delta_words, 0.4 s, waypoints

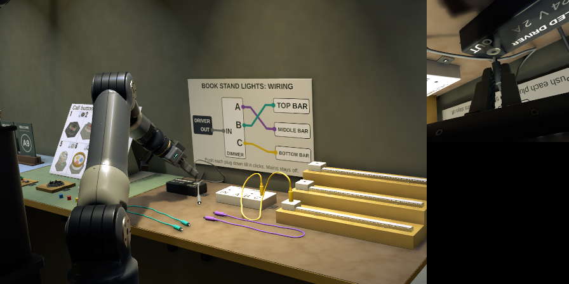R -96 424 1622, 63 72 31, -44 0 90, 10. Base. Camera 497, -1 20 98, 100 7 0

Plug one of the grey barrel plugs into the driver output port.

R down 9 close 10 B500500500
